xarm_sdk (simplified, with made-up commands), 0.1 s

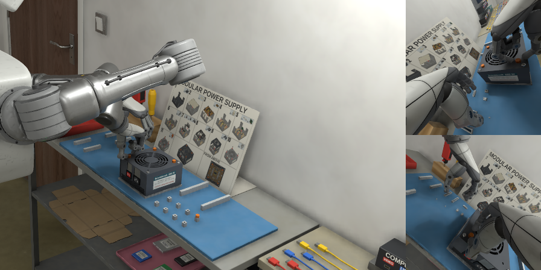R 535 47 105, 5 4 -100, 99 12 6, 8, tips 17 33 122, 18 68 123, 7 48 71, -11 45 63. L 635 165 107, 0 0 -100, -63 78 0, 62, tips 12 -12 134, 25 -90 135, 6 -90 135, -11 -90 131. Base. Camera -435 -1270 922, 64 65 -41, 74 -67 9
right.set_servo_cartesian([535.4, 47.3, 104.8, 176.6, -2.1, 97.1])
right.set_gripper_position(68)
right.move_thumb(16.8, 33.2, 122.4)
right.move_index(18.4, 68.0, 123.4)
right.move_middle(7.4, 47.6, 71.0)
right.move_ring(-10.9, 45.5, 63.0)
left.set_servo_cartesian([634.7, 164.9, 106.9, 179.8, 0.1, -140.8])
left.set_gripper_position(506)
left.move_thumb(12.2, -11.9, 134.0)
left.move_index(25.0, -89.5, 135.2)
left.move_middle(6.1, -90.1, 135.5)
left.move_ring(-11.2, -90.1, 131.3)
base.move(0.0, 0.0, 0.0)

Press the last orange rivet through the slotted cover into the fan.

right.set_servo_cartesian([535.2, 46.9, 106.0, 176.6, -2.1, 97.1])
right.set_gripper_position(72)
right.move_thumb(16.5, 33.3, 122.4)
right.move_index(18.1, 69.4, 123.4)
right.move_middle(6.4, 46.5, 79.0)
right.move_ring(-10.9, 43.5, 70.0)
left.set_servo_cartesian([634.7, 164.8, 106.7, 179.7, 0.1, -140.8])
left.set_gripper_position(504)
left.move_thumb(12.2, -11.7, 134.0)
left.move_index(24.9, -89.1, 135.5)
left.move_ring(-11.2, -89.6, 131.3)
base.move(0.0, -0.1, 0.0)
